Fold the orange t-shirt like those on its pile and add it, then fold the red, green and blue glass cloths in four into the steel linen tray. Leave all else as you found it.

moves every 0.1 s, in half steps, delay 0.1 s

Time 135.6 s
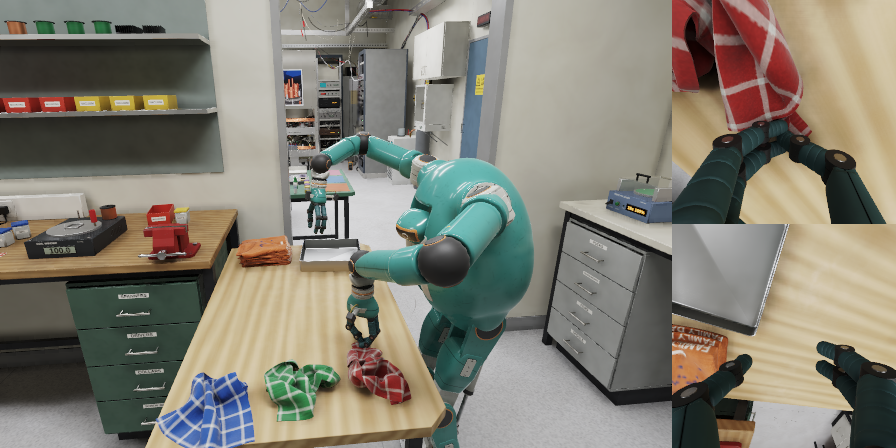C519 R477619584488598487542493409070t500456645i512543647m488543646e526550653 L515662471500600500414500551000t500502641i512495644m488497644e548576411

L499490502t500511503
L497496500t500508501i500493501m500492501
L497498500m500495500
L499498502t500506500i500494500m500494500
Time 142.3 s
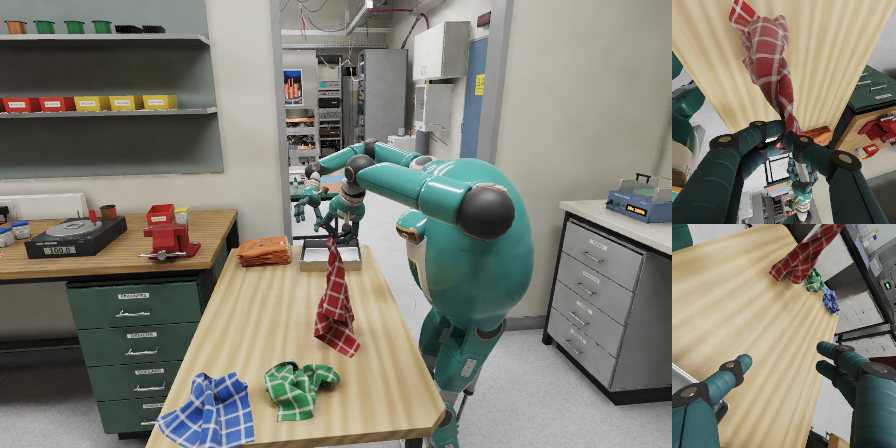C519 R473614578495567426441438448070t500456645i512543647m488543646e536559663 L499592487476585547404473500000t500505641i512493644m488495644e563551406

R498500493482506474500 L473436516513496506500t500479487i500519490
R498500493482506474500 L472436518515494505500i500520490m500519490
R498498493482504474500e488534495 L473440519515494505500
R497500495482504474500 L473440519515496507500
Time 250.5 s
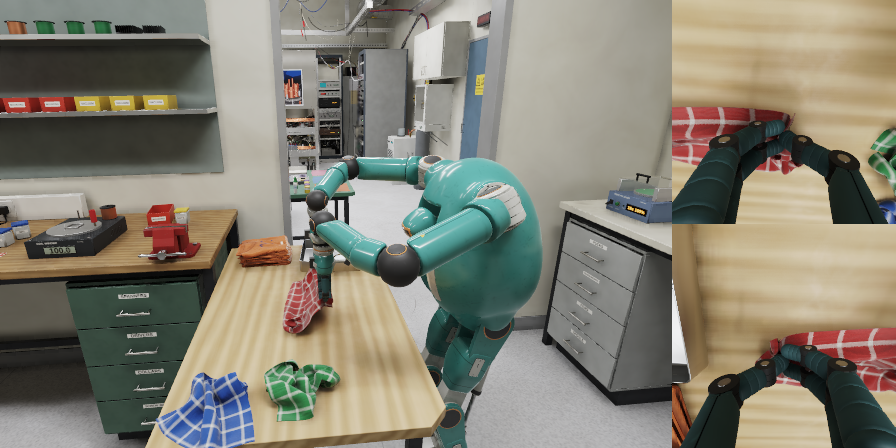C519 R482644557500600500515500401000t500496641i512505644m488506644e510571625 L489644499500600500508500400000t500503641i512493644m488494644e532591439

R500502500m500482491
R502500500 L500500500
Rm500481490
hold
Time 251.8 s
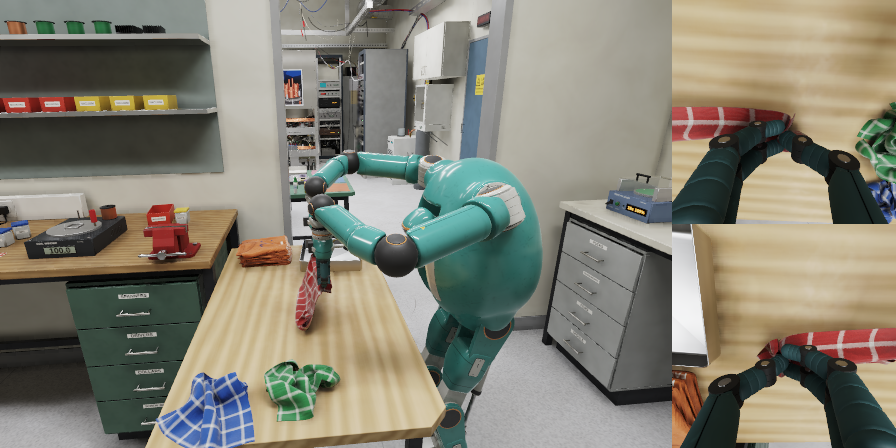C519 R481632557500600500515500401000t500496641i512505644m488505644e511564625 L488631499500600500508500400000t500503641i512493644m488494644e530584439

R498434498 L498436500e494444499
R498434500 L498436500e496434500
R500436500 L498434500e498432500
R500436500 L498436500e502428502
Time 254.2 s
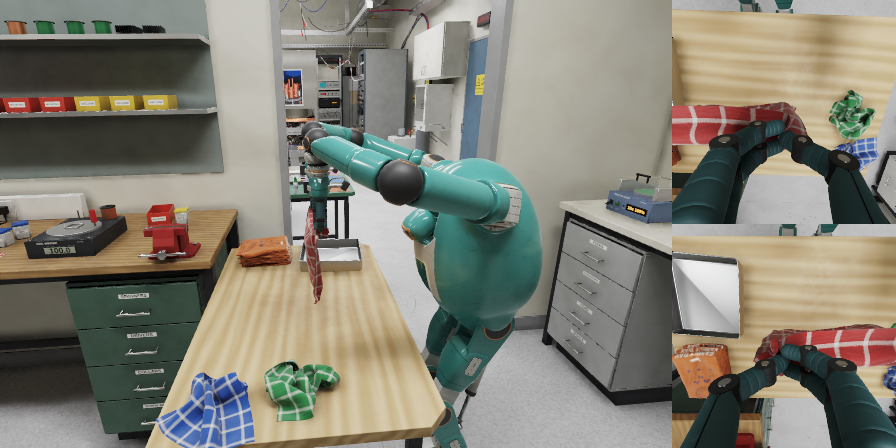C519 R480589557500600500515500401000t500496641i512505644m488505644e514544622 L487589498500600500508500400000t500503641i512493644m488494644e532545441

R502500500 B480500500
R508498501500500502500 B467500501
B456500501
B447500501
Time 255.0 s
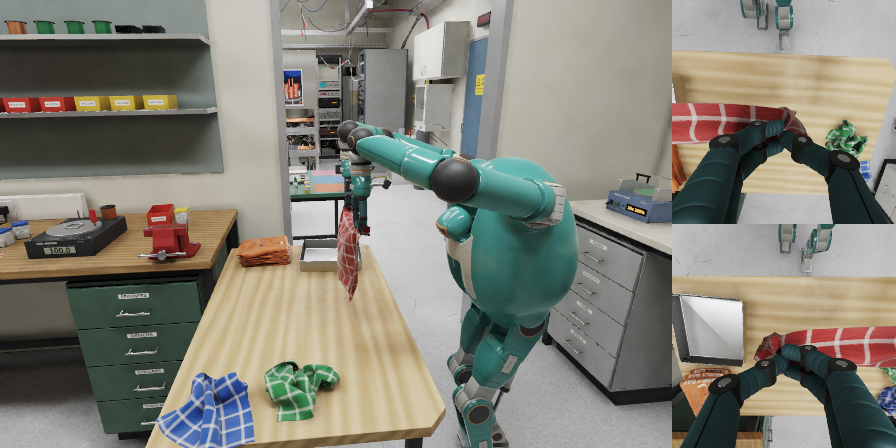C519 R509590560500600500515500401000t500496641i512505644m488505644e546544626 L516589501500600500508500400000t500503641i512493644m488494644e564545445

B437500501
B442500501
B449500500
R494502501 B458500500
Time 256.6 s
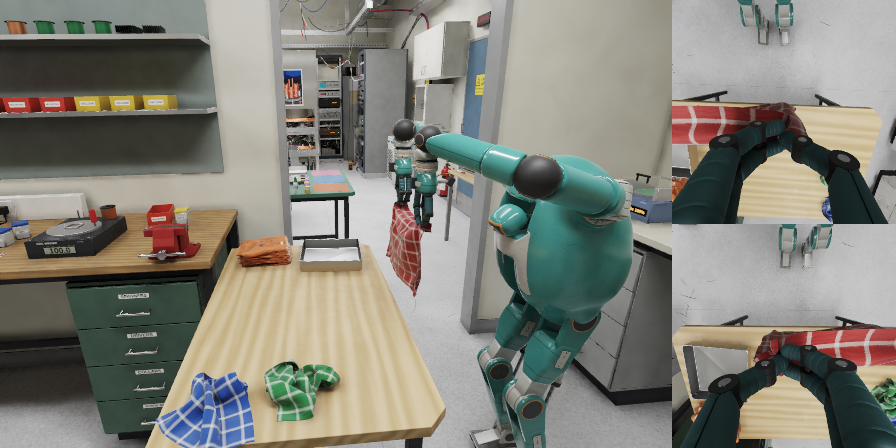C519 R553590565500600500515500401000t500496641i512505644m488505644e586544630 L560589506500600500509500400000t500503641i512493644m488494644e606545449

hold
hold
R506516503 L506516503
R512530503 L512530503
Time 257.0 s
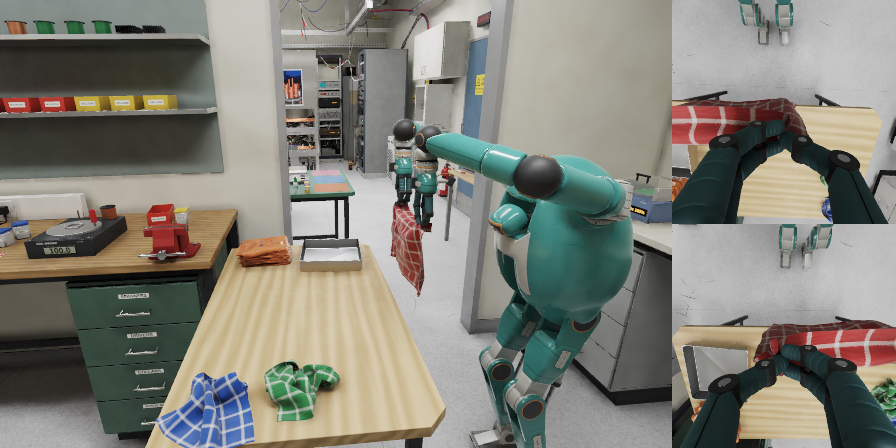C519 R553589565500600500515500401000t500496641i512505644m488505644e586544630 L561589506500600500509500400000t500503641i512493644m488494644e606545450

R516538504 L516538504
R514536504 L514536504
R512540503 L512540503
R510542503 L510542503
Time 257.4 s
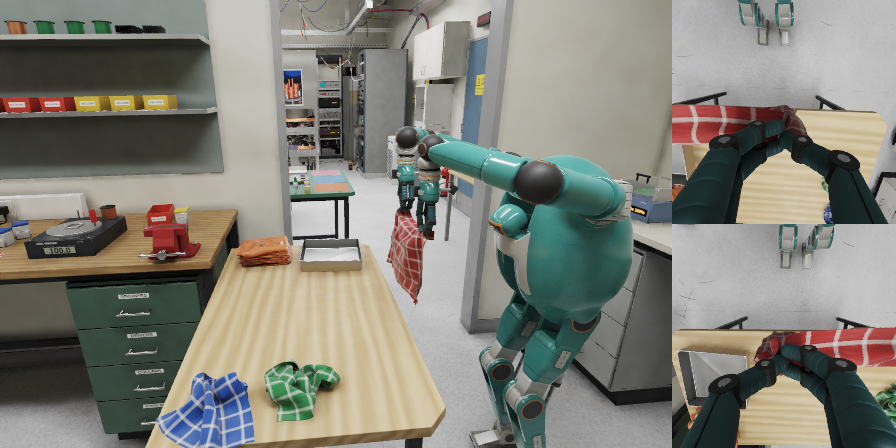C519 R556596565500600500516500401000t500496641i512505644m488505644e586547633 L563596507500600500509500400000t500503641i512493644m488494644e606548448

R508544503 L510544501
R506546501 L508544501
R506546501 L506546501
R506548501 L506548501
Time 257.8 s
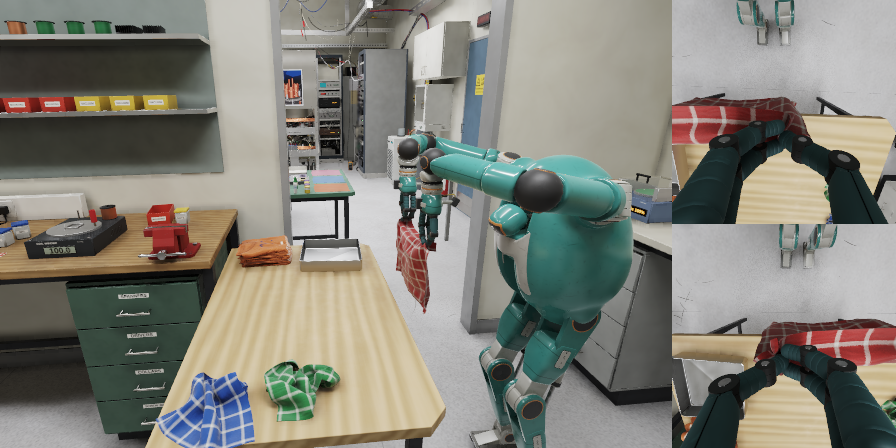C519 R558606566500600500515500401000t500496641i512505644m488505644e586552635 L565605507500600500509500400000t500503641i512493644m488494644e606553446

R506550501e498516504 L506550501
R504552500 L504550500
R504552500500502500500 L506554501
R504554500 L504554502
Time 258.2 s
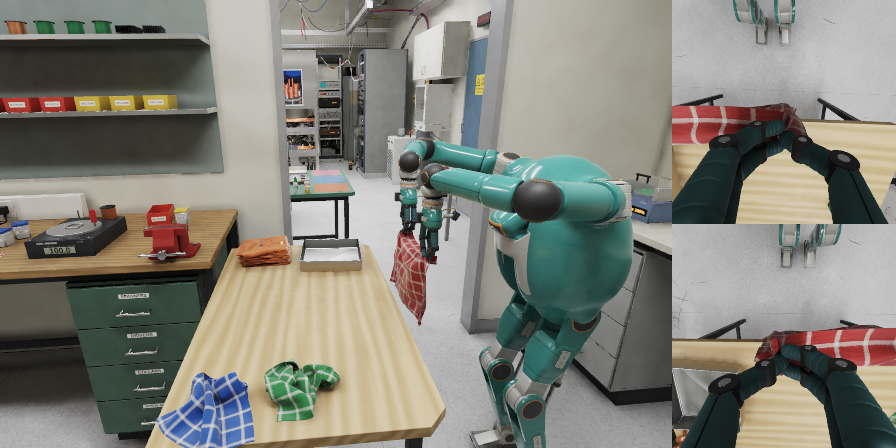C519 R559617566500600500516500401000t500496641i512505644m488505644e585556636 L566616507500600500509500400000t500503641i512493644m488494644e605558445

R504554500 L504554500
R504558500 L504556500
R502560500 L504558500
R500560500 L502560500
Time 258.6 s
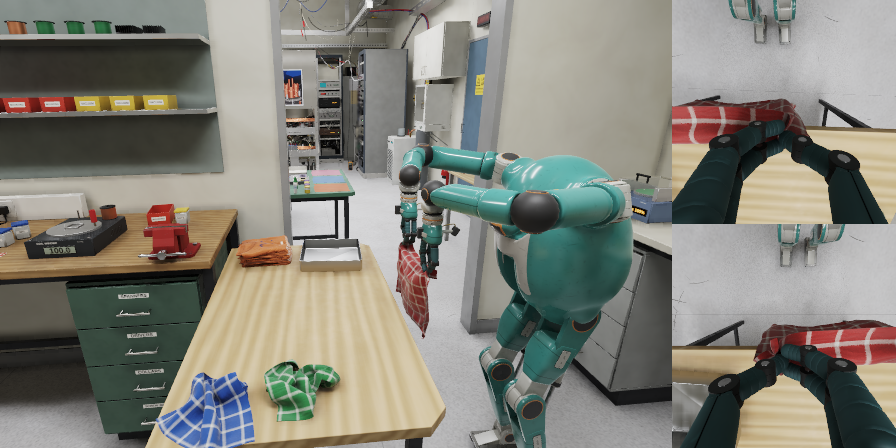C519 R560629566500600500515500401000t500496641i512505644m488505644e584562636 L567628508500600500509500400000t500503641i512493644m488494644e604564444

R500562500 L502564500
R500558500e497524496 L500560500
R500538500 L500536500
R500512500 L500512500
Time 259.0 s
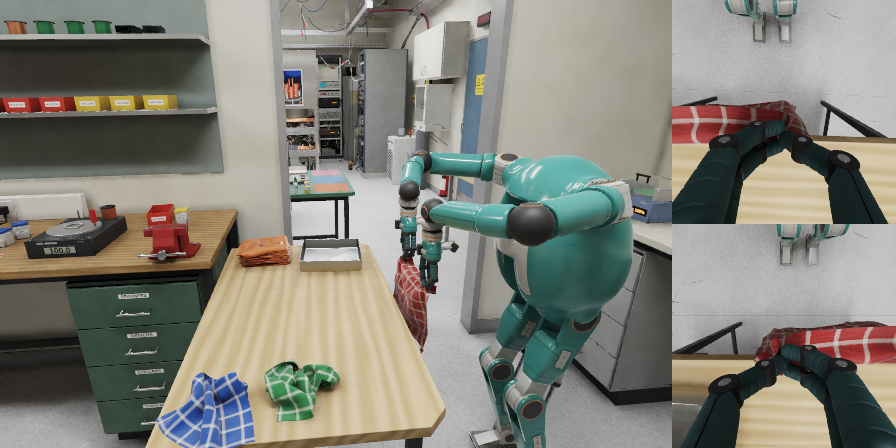C519 R560642566500600500515500401000t500496641i512505644m488505644e584569636 L567641508500600500509500400000t500503641i512493644m488494644e604571445

hold
hold
hold
hold
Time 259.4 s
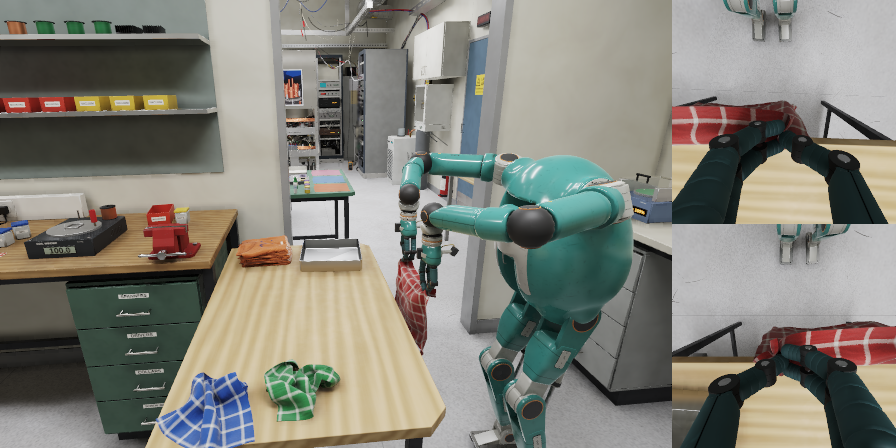C519 R561643566500600500515500401000t500496641i512505644m488505644e584569635 L567642508500600500509500400000t500503641i512493644m488494644e604572445

hold
hold
R488502499 L488502499
R474504497 L474504497
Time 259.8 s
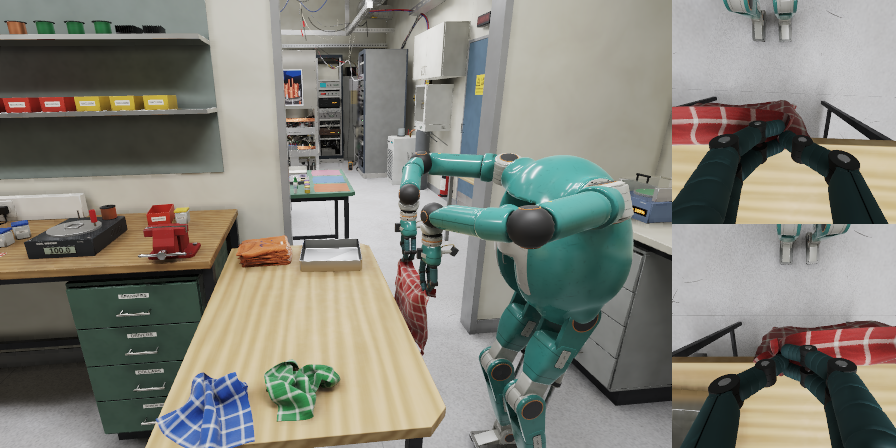C519 R561643566500600500515500401000t500496641i512505644m488505644e584569636 L567642508500600500509500400000t500503641i512493644m488494644e604572445

R462508495 L462508495
R456508495 L454508495
R450508494 L450510494
R444508493 L446510494
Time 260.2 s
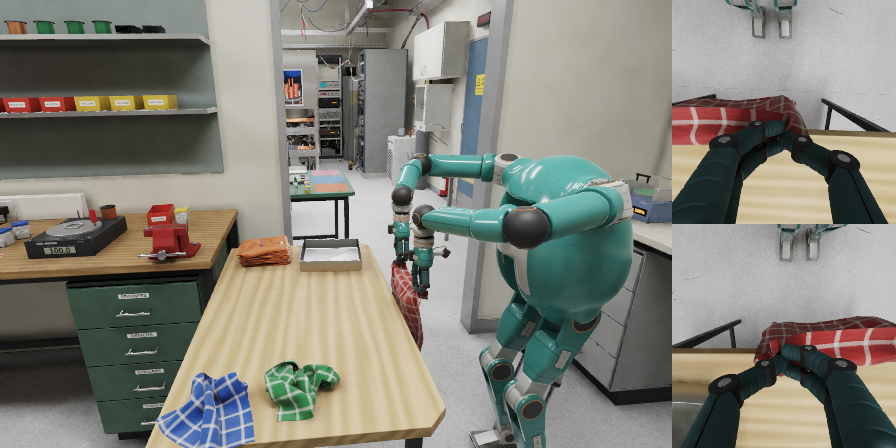C519 R553645565500600500515500401000t500496641i512505644m488505644e582571632 L560644507501600500509500400000t500503641i512493644m488494644e602573448

R444510493 L444510493
R444510493 L444510493
R448508494 L448510494
R452508494 L452508494
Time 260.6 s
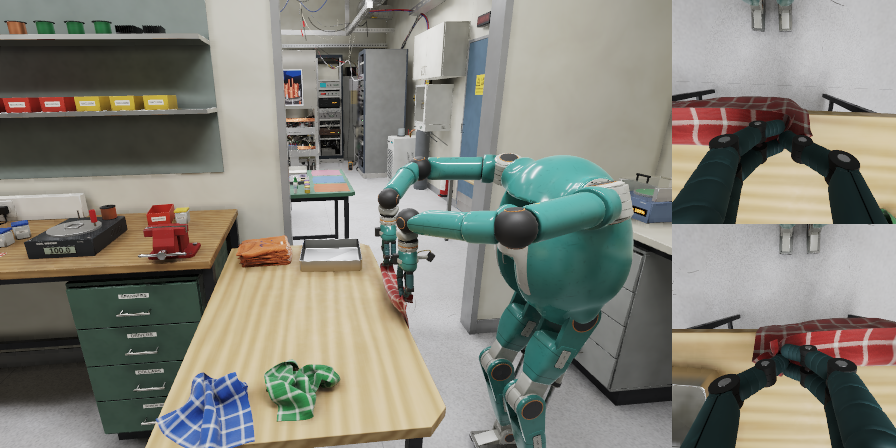C519 R541647564500600500515500401000t500496641i512505644m488505644e580573626 L548646505501600500509500400000t500503641i512493644m488494644e599576453

R460506495 L460506495
R468504494 L468506496
R482502498 L482504498
L494500499
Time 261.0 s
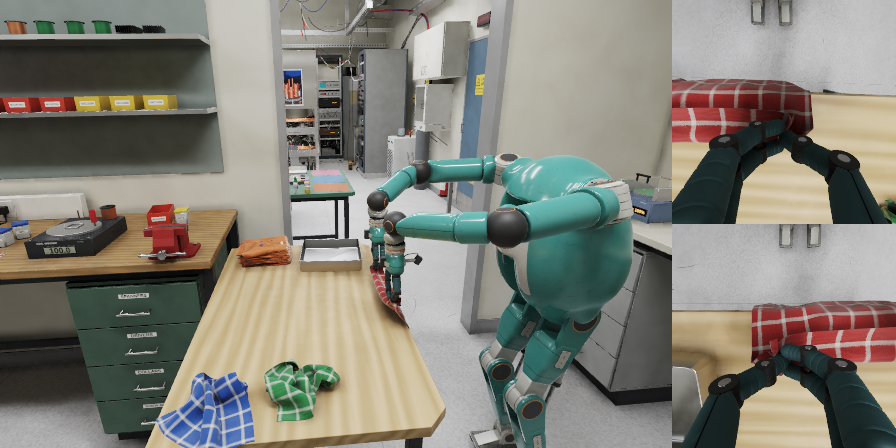C519 R533648563500600500515500401000t500496641i512505644m488505644e579576620 L540647504501600500509500400000t500503641i512493644m488494644e597577459

R500500500
hold
hold
B502500500
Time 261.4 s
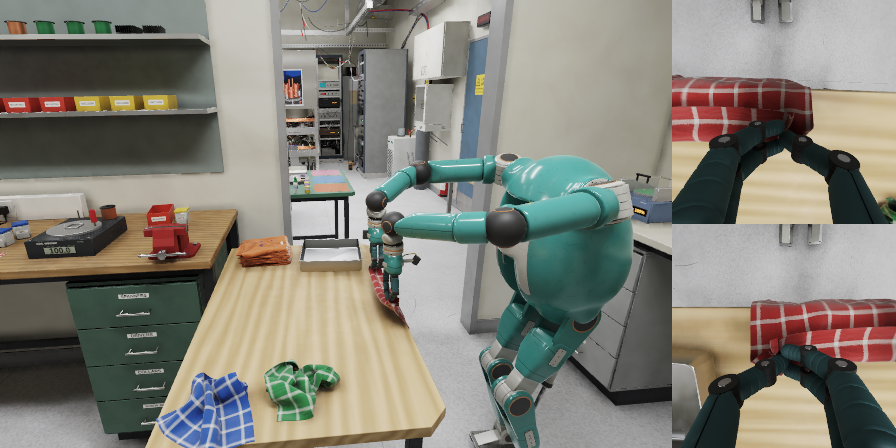C519 R532648563500600500515500401000t500496641i512505644m488505644e579576619 L539647504500600500509500400000t500503641i512493644m488494644e597577460

B509500500
B520500500
B533500500
B544500500
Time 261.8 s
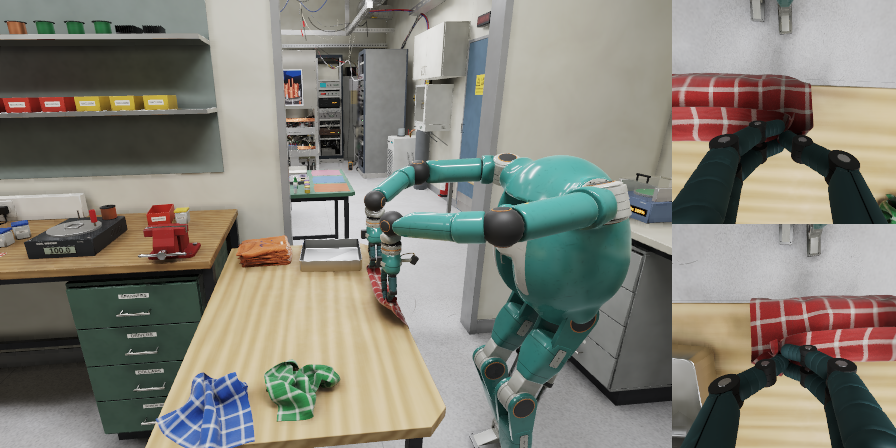C519 R529648562499600500515500401000t500496641i512505644m488505644e575576619 L536647504500600500509500400000t500503641i512493644m488494644e593577459

B554500500
B560500500
B563500500
B564500500
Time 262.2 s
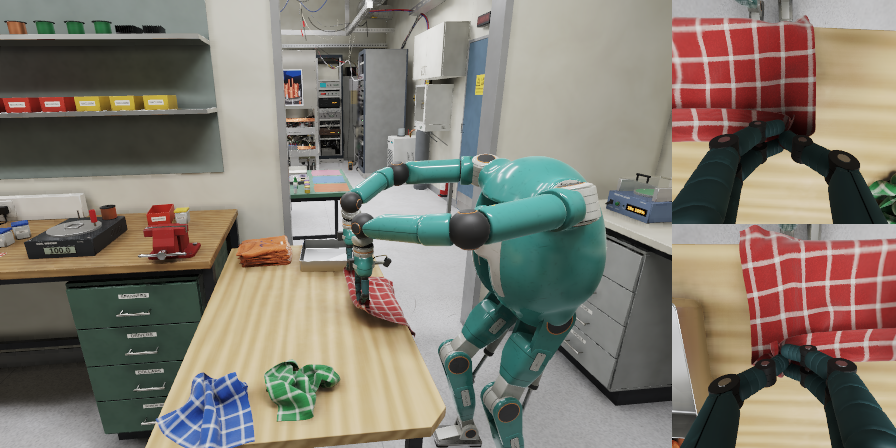C519 R507648560500600500515500401000t500496641i512505644m488505644e554576616 L514647501500600500509500400000t500503641i512493644m488494644e571577457

B563500500
B558500500
B552500500
B541500500
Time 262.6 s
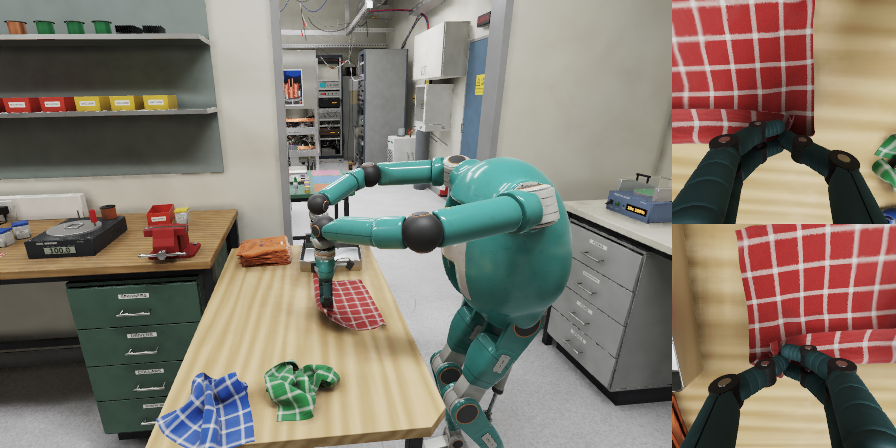C519 R480648556500600500515500401000t500496641i512505644m488505644e527576613 L486647498500600500509500400000t500503641i512493644m488494644e544577453

B530500500
B518500500
hold
hold
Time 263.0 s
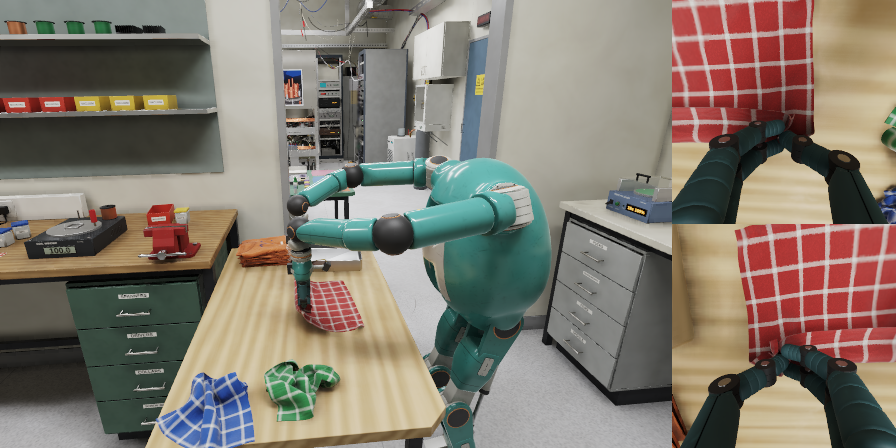C519 R465648555500600500515500401000t500496641i512505644m488505644e513576611 L472648496501600500509500400000t500503641i512493644m488494644e531577452

hold
hold
hold
hold
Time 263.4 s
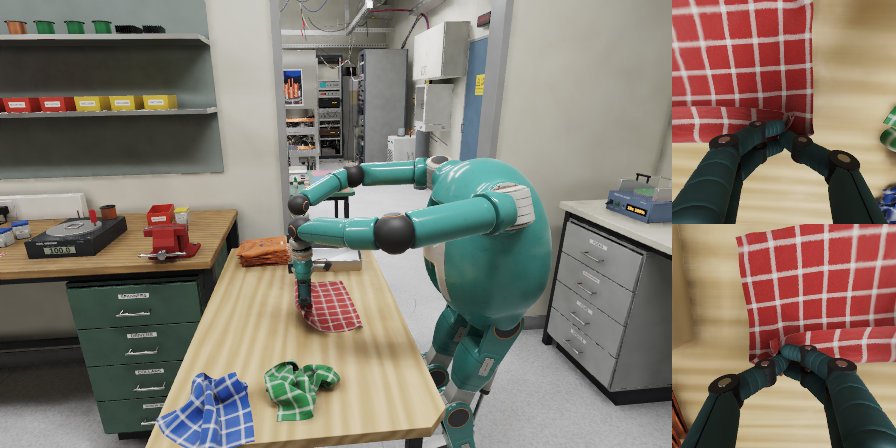C519 R466648555500600500515500401000t500496641i512505644m488505644e513576611 L473647497500600500509500400000t500503641i512493644m488494644e531577452

hold
hold
R500500500 L500500500
hold
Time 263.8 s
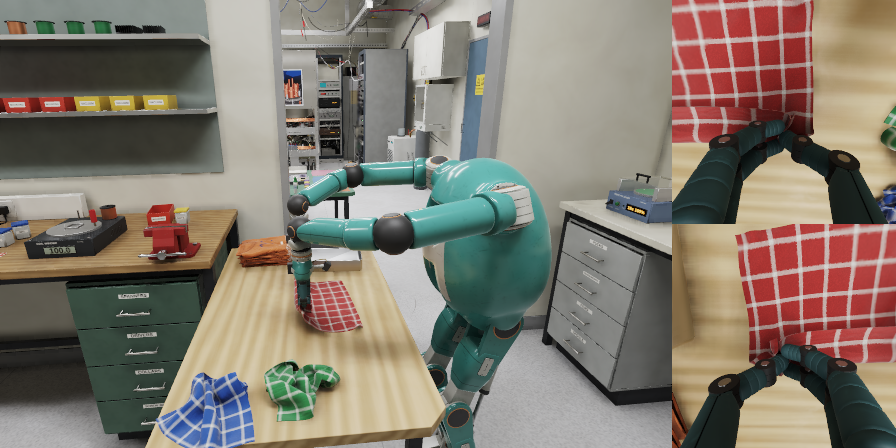C519 R466648555500600500515500401000t500496641i512505644m488505644e513576611 L473647496500600500509500400000t500503641i512493644m488494644e531577452

R502496502 L506496503
R509480505500498500500 L517480506500498500500
R517468508500496500500 L529468510500496500500
R521470509500494500500 L533468510500496500500
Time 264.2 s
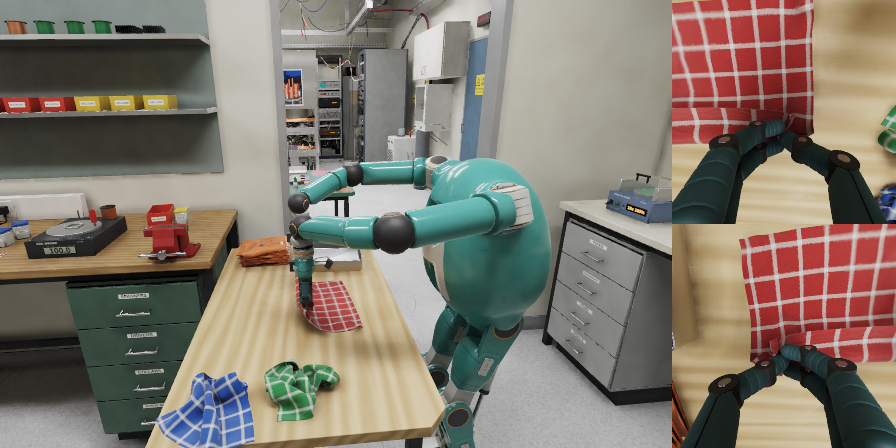C519 R467645555500600500516500401000t500496641i512505644m488505644e513575613 L475645497500600500510500400000t500503641i512493644m488494644e531576451

R523480509500494500500 L533478510500496500500
R523486509500494500500 L533484510500496500500
R525492507500496498500 L533490510500496500500
R528500505500498498500 L533500508
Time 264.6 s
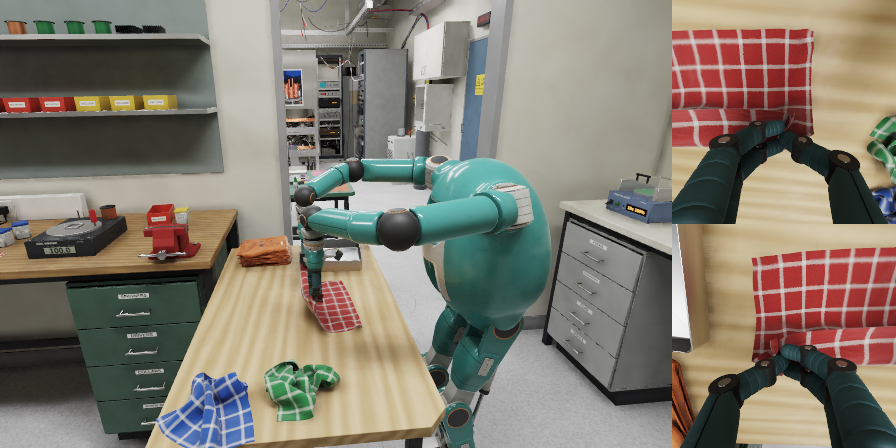C519 R471641557499600500520500402000t500496641i512505644m488505644e514572618 L482641499500600500512500401000t500503641i512493644m488494644e533573446

R529510508 L534510506502498498500
R531518508 L534518506
R534524506 L534524506
R534528506 L534526506
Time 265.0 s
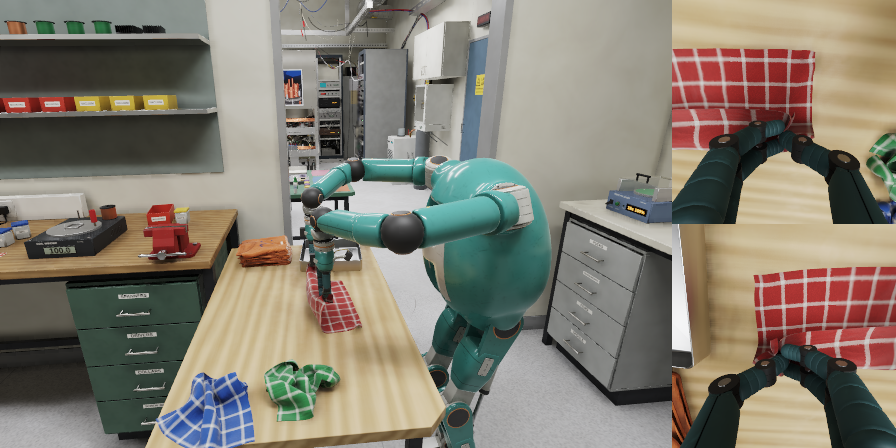C519 R479644559500600500521500402000t500496641i512505644m488505644e515572622 L490643501500600500514500401000t500503641i512493644m488494644e534573443

R534530506 L532528504
R530526506 L530526506
R528526505e505504511 L528526505
R526526505 L526524505
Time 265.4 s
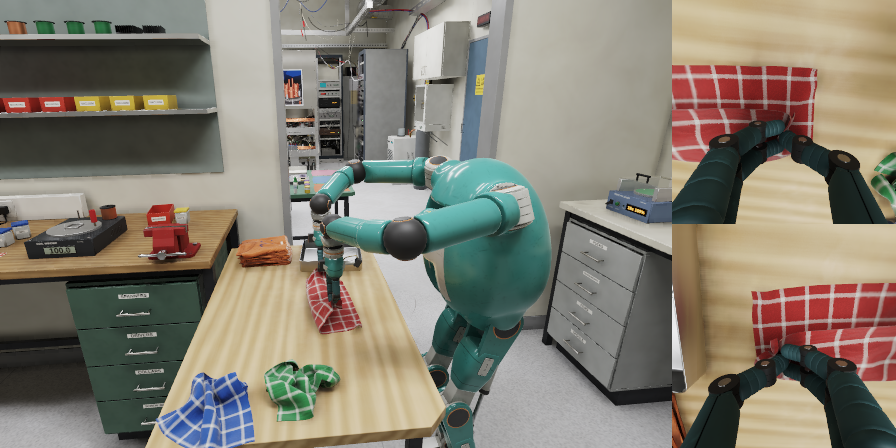C519 R486650560500600500520500402000t500496641i512505644m488505644e517575626 L496649502500600500514500401000t500503641i512493644m488494644e535576441

R524524505 L524526503
R524528505 L524528503
R520526504 L522526505
R518526502 L520526504
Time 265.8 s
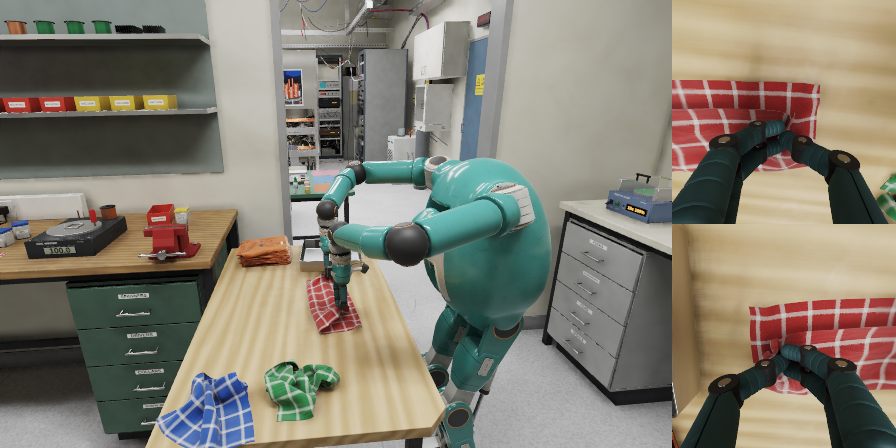C519 R491655561500600500520500402000t500496641i512505644m488505644e518577628 L501654503500600500514500401000t500503641i512493644m488494644e536579440

R516524502 L518522504
R510514501 L510512503
hold
hold
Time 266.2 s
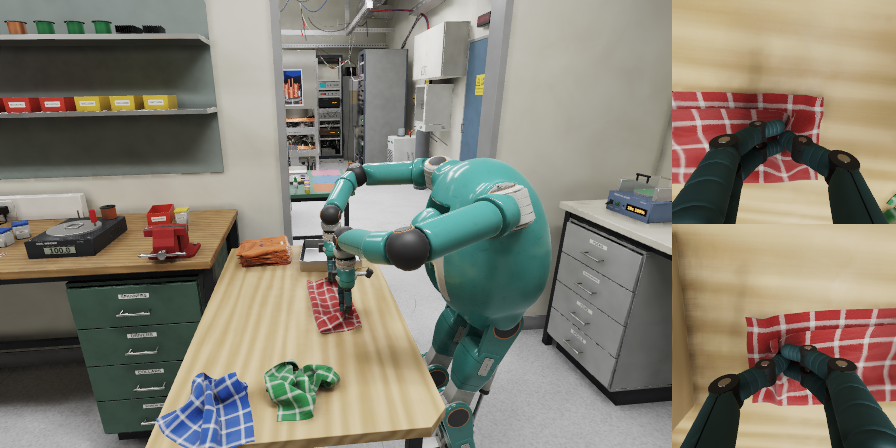C519 R493659561500600500521500402000t500496641i512505644m488505644e518579628 L504658504500600500514500401000t500503641i512493644m488494644e537581440

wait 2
R504504500 L502504498
R508508501 L506508499
R512514501 L510512499
R514516500 L512514499
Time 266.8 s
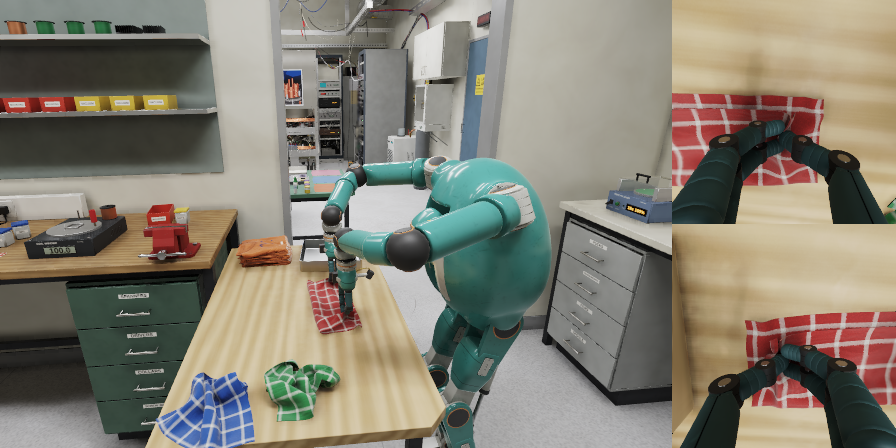C519 R495660561500600500521500402000t500496641i512505644m488505644e518580629 L505659504500600500514500401000t500503641i512493644m488494644e537582440

R516516500 L514514500
R516516500 L514514502
R514514500 L510512501
R510512499m500482490 L508510501t500482489i500518491m500517491
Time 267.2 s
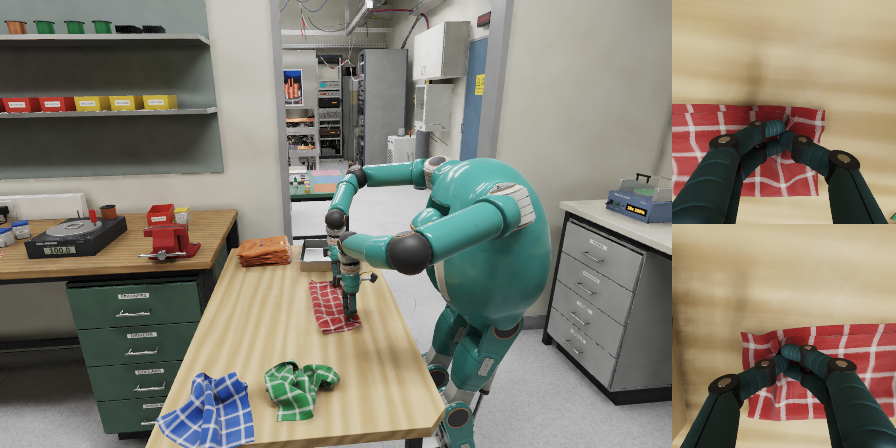C519 R498664561500600500521500402000t500496641i512505644m488505644e519581629 L508662504500600500514500401000t500503641i512493644m488494644e538584439

R506506503t500515492i500487494m500487494 L504506497t500487493i500513494m500512494
R501502506t500501500i500499500m500499499 L503502494t500490496i500511496m500510496
R499500506t500490503i500508502m500507502 L501500494t500495498i500507497m500506497
R499500506t500488504i500510502m500509502 L501500494t500505502i500499500m500497500
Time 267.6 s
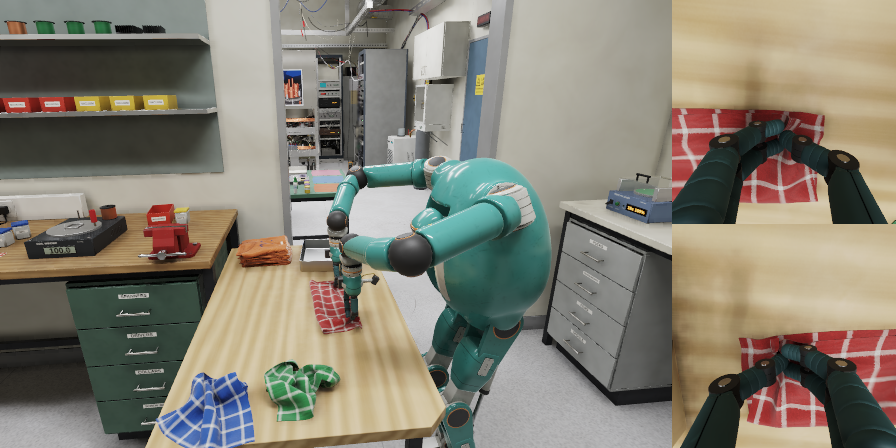C519 R499665562500600500521500402000t500495642i512506645m488507645e519582630 L509663503500600500514500401000t500503641i512492645m488493645e538584438

R499500506t500485504i500512502m500511502 L501500494t500513504i500492501m500491502
R497500506t500493502i500506501m500506501 L501500494t500513504
R497500506t500495500i500505500m500506500 L501500494t500513503i500490502m500490502
R499500508i500503500 L501500492t500506501i500495501m500495501
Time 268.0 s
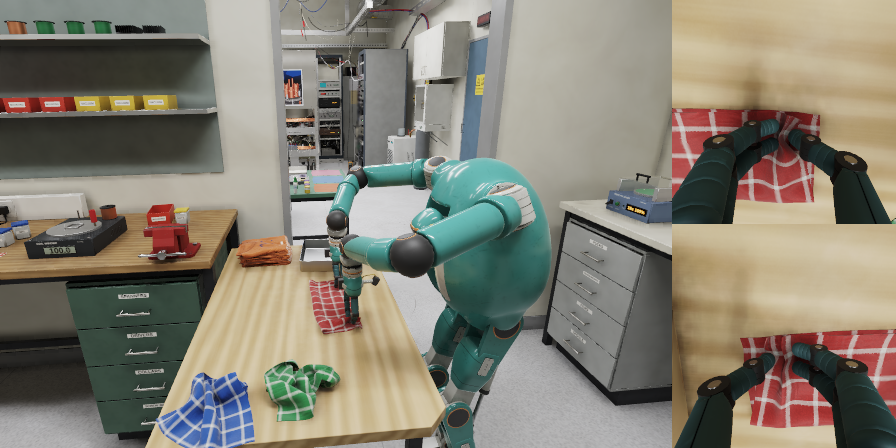C519 R498665563500600500521500402018t500481646i512517647m488517647e519582631 L509663502500600500514500401012t500515645i512486646m488486646e539584437

R499500508t500496499i500505500m500505500 L501500492t500507500i500493500m500493500
R499500506 L501500494t500503500i500497500m500496500
R497500506t500495500i500505500m500505500 L501500494t500506500i500494500m500494500
R499500506t500496500m500504500 L501500494
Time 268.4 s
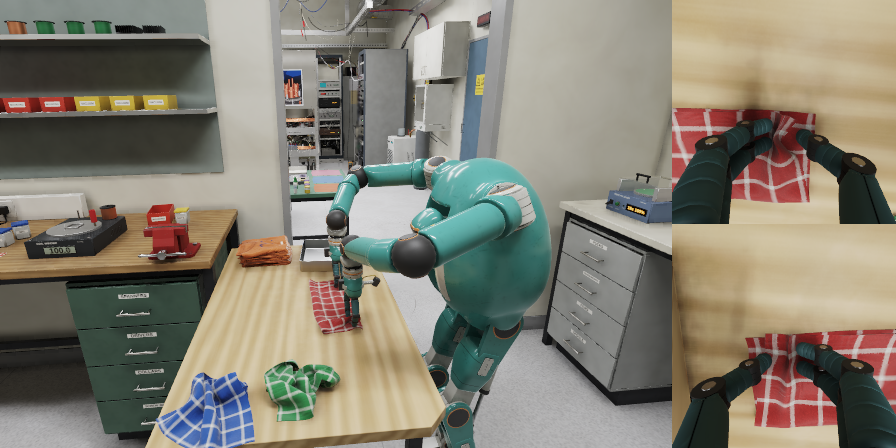C519 R498665565500600500521500402027t500478645i512522647m488521647e520582632 L509663500500600500514500401026t500522646i512479647m488479647e539584436

R500500504
hold
hold
hold
R498488500 L498486500500502500500
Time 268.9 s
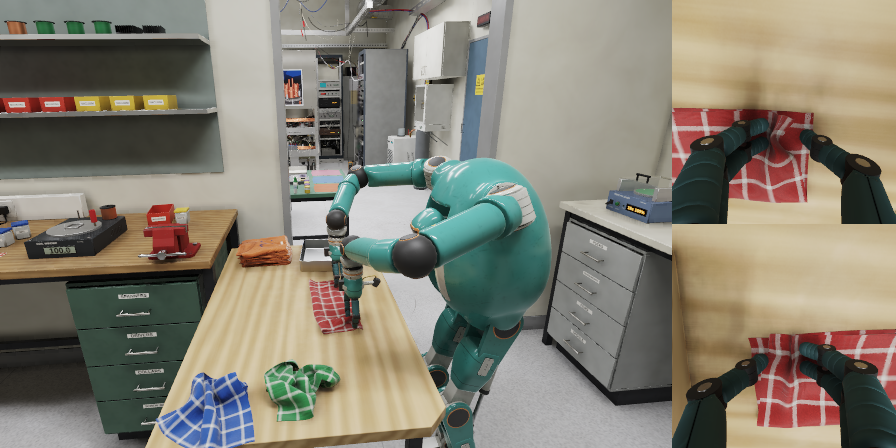C519 R498665565500600500521500402034t500474645i512525647m488525647e520582633 L509663500500600500514500401033t500526646i512475647m488475647e540584435

R496472500 L496472500500506500500
R496460500 L494460499500508500500
R496454500500502500500 L494456497500508500500e496468498
R496450500e498466502 L492452497500508500500
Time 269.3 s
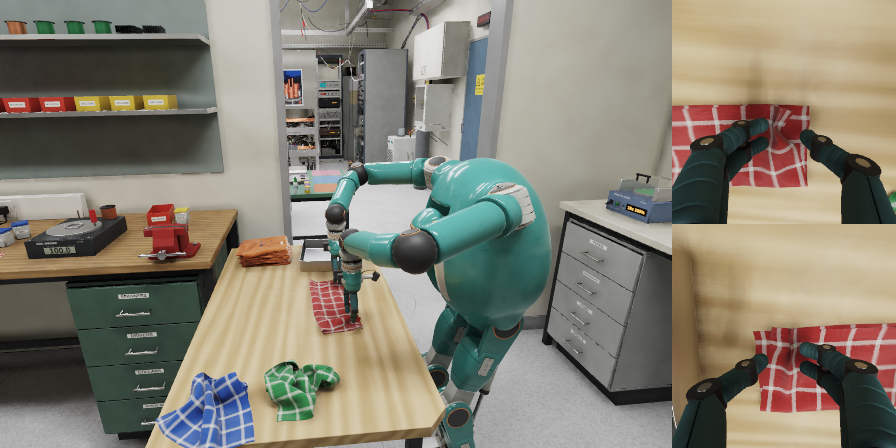C519 R498659565500600500520500402034t500474645i512525647m488525647e520579633 L508657500500600500510500400033t500526646i512475647m488475647e540581435

R496452500 L494454499500508500500
R496458500 L494458499500508500500
R498468500500502500500 L496468500
R498480500 L496482500500502500500
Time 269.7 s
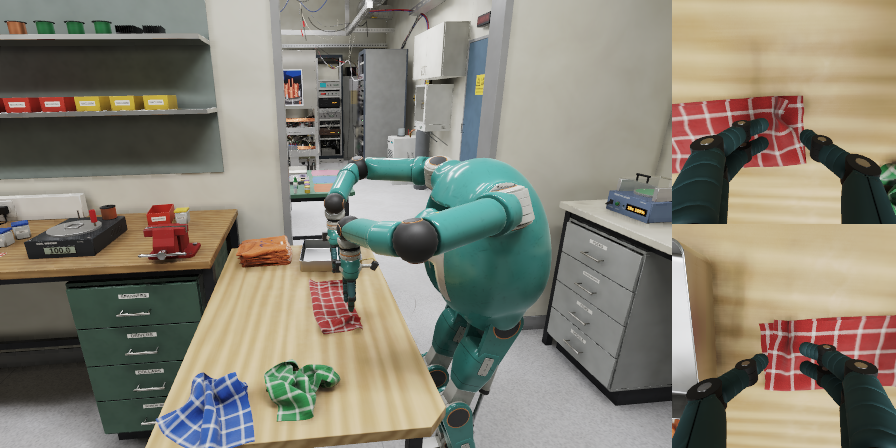C519 R497649565500600500519500402034t500474645i512525647m488525647e520573634 L507648499500600500504500400033t500526646i512475647m488475647e539575434

hold
L500500500
hold
R500500498 L500500500500504500500
R503500492 L494500499500516500500
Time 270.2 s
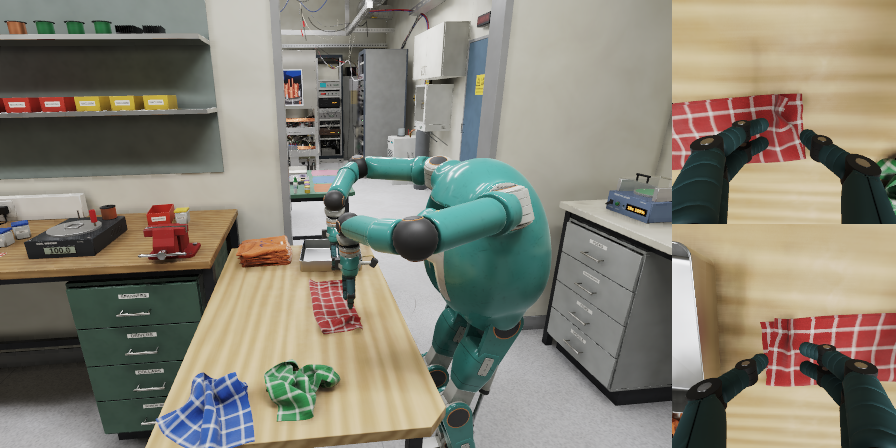C519 R496647565500600500519500402034t500474645i512525647m488525647e520572634 L507646499500600500504500400033t500526646i512475647m488475647e539574434

R506500485500500502500 L488498499500528500500
R509500479 L486498500500534500500
R509502477500500502500 L486498500500536500500
R507502479 L488498501500536500500
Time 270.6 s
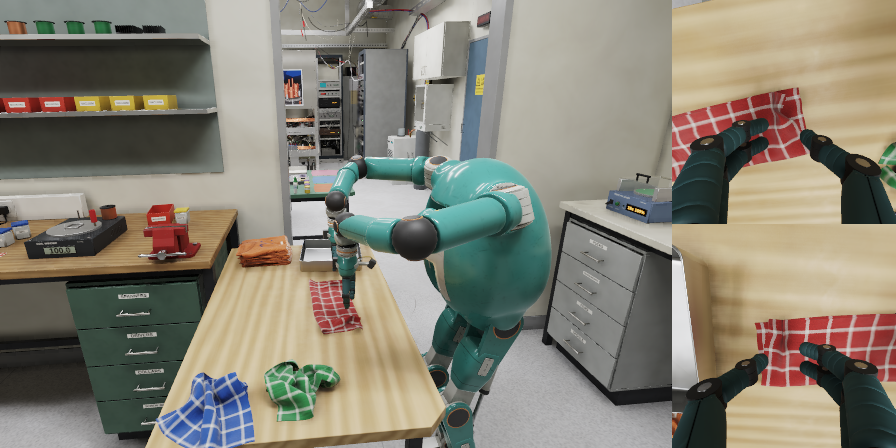C519 R497647563499600500519500402034t500474645i512525647m488525647e519572632 L505646499500600500489500401033t500526646i512475647m488475647e539574435

R506502481500500502500 L486496500502536500500
R507502479 L486498502502536500500
R509502479500500502500 L486498502500536500500
R507502479500500502500 L487498505500536500500
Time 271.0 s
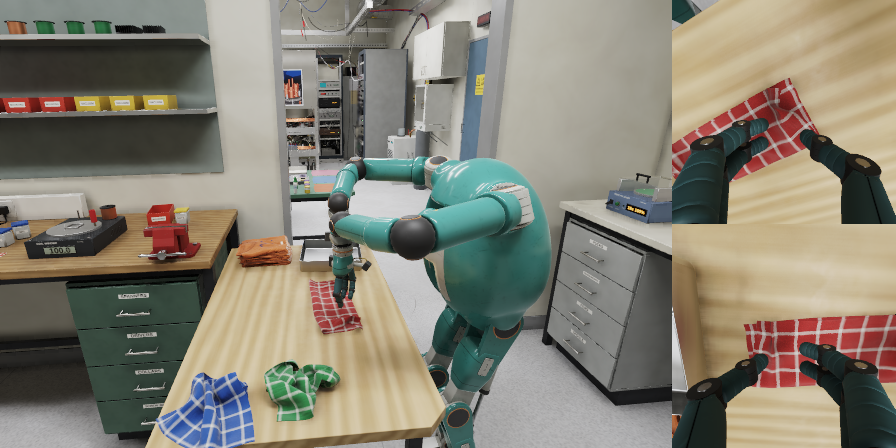C519 R499648558498600499519500402034t500474645i512525647m488525647e518573629 L502645499501600501460501408033t500526646i512475647m488475647e538574436

R507502479500500502500 L487498505500536500500
R507502479500500502500 L487500505500536500500
R505502478500500502500 L487500505500536500500
R505502478500498502500 L487500505502536500500
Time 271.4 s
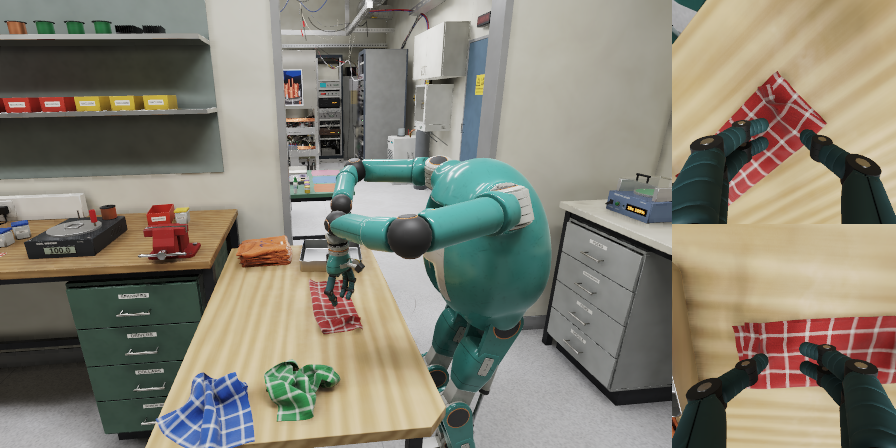C519 R500648553496600499519500402034t500474645i512525647m488525647e516574625 L499645500502600501437501422033t500526646i512475647m488475647e537574438

R505504478500500502500 L489500505502536500500
R507504479500500502500 L489500507500536500500
R507504479500500502500 L487500507500536500500
R505506478498500502500 L487500507500536500500
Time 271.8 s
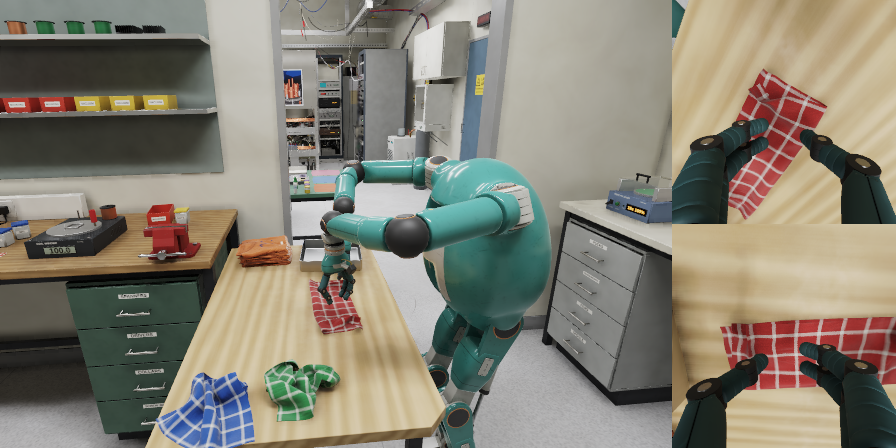C519 R502649548495600499519500402034t500474645i512525647m488525647e515575621 L497645501502600501419502442033t500526646i512475647m488475647e536574440

R505508478498500502500 L489500507502536500500
R505508478 L489500507502536500500
R505510478498500502500 L489500507500536500500
R505512478498500504500 L491500507500536500500
